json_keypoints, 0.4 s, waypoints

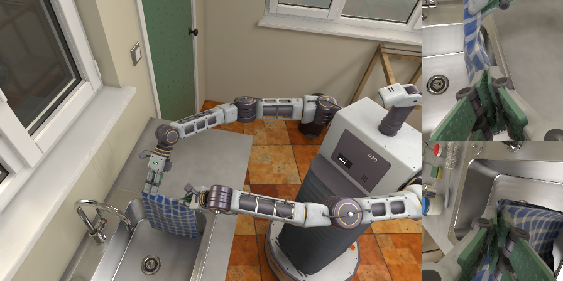R 860 -356 1112, 59 42 -69, -50 -48 -72, 4. L 763 -236 1117, 25 -60 -76, -67 -67 31, 3. Camera 974 276 2090, -35 -56 -75, -85 52 1
{"right": {"points": [789.9, -406.3, 1195.5, 866.1, -350.0, 1120.8, 854.2, -361.4, 1103.9]}, "left": {"points": [733.2, -163.6, 1208.3, 755.4, -243.3, 1120.6, 770.8, -227.9, 1113.6]}}

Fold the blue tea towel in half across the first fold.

{"right": {"points": [790.2, -406.6, 1197.1, 865.6, -351.2, 1121.3, 855.5, -360.9, 1106.9]}, "left": {"points": [733.2, -163.4, 1208.5, 754.7, -243.8, 1121.1, 771.5, -227.1, 1113.4]}}
